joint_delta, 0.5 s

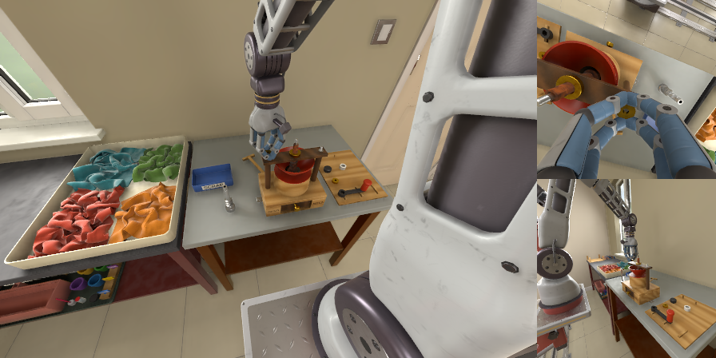R joints -11 12 118 0 50 -100, 730 86 232, 0 0 -100, -37 93 0, 0, tips 20 -2 145, 18 3 145, -18 2 144, -18 -4 145. Torso joints 372. Camera 304 174 583, 67 -14 -73, -21 -98 0

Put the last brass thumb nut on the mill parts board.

R500500500500499051500t498508495i500484491m500486492r500516492
